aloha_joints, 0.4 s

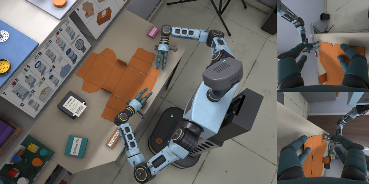R joints 19 54 -28 96 130 -89 -91, 367 -163 66, -33 90 -28, -10 26 96, 73, tips 19 -48 132, 19 42 132, -19 42 132, -19 -43 132. L joints 22 54 -40 112 121 -65 -78, 355 62 67, -21 -91 -35, 8 34 -94, 88, tips 19 52 131, 19 -53 131, -19 -53 131, -19 49 132. Torso joints 678. Base. Camera 225 529 1491, 12 -31 -94, -88 -48 5
[0.389, 0.938, -0.701, 1.958, 2.111, -1.127, -1.360, 0.79, 0.019, 0.052, 0.131, 0.019, -0.053, 0.131, -0.019, -0.053, 0.131, -0.019, 0.049, 0.132, 0.325, 0.943, -0.495, 1.675, 2.263, -1.547, -1.591, 0.65, 0.019, -0.048, 0.132, 0.019, 0.042, 0.132, -0.019, 0.042, 0.132, -0.019, -0.043, 0.132, 0.678, 0.000, 0.000, 0.000]

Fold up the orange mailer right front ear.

[0.387, 0.927, -0.706, 1.942, 2.111, -1.133, -1.371, 0.88, 0.018, 0.062, 0.129, 0.019, -0.053, 0.131, -0.019, -0.053, 0.131, -0.019, 0.071, 0.126, 0.325, 0.921, -0.500, 1.642, 2.257, -1.560, -1.611, 0.81, 0.019, -0.054, 0.131, 0.019, 0.053, 0.131, -0.019, 0.053, 0.131, -0.019, -0.054, 0.131, 0.677, 0.000, 0.000, 0.000]
